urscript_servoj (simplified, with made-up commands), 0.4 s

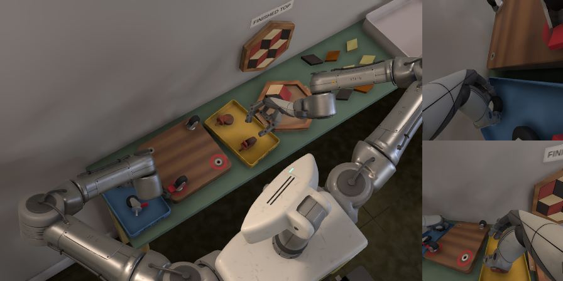R joints 94 96 -125 123 -135 -4 -84, 471 -273 162, -1 68 -74, 100 4 3, 45, tips 13 20 135, 25 81 136, 7 82 136, -11 43 71. L joints 74 48 -93 113 -156 73 -121, 588 163 26, 27 45 -85, -85 52 1, 32, tips 15 -26 134, 25 -74 136, 6 -75 135, -11 -44 67. Torso joints 710. Camera -68 336 1446, 38 -31 -87, -54 -84 6
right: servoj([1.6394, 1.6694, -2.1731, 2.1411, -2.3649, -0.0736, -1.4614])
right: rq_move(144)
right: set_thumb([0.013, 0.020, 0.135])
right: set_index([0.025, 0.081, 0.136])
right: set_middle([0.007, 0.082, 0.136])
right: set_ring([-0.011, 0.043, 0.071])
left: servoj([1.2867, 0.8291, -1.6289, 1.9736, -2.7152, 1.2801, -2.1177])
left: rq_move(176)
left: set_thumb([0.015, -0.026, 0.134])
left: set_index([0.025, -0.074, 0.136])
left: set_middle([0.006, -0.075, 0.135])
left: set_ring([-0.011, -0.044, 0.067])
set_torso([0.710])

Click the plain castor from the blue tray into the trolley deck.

right: servoj([1.6464, 1.6667, -2.1811, 2.1394, -2.3673, -0.0760, -1.4578])
right: rq_move(145)
right: set_thumb([0.014, 0.020, 0.135])
right: set_middle([0.007, 0.081, 0.136])
right: set_ring([-0.011, 0.044, 0.071])
left: servoj([1.2925, 0.8339, -1.6272, 1.9814, -2.7090, 1.2835, -2.1188])
left: rq_move(216)
left: set_thumb([0.019, -0.066, 0.118])
left: set_index([0.023, -0.052, 0.129])
left: set_middle([0.006, -0.054, 0.127])
left: set_ring([-0.011, -0.045, 0.062])
